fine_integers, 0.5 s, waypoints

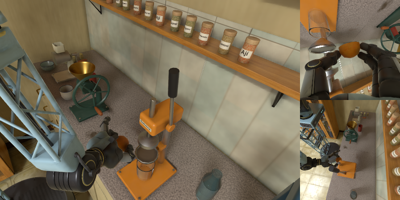R 501 -398 238, 71 40 -58, -28 92 29, 50, tips 0 -39 175, 30 36 178, 0 34 178, -30 95 176. Camera 277 -760 799, 54 55 -64, 76 -64 9
50098,-39778,23756,-1616,22270,4885,4966,0,-3936,17533,3034,3605,17782,0,3359,17787,-3034,9528,17581

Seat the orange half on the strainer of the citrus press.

51022,-44123,24326,-563,22182,4331,3419,0,-2319,17135,3034,2297,17483,0,2152,17487,-3034,9495,17595
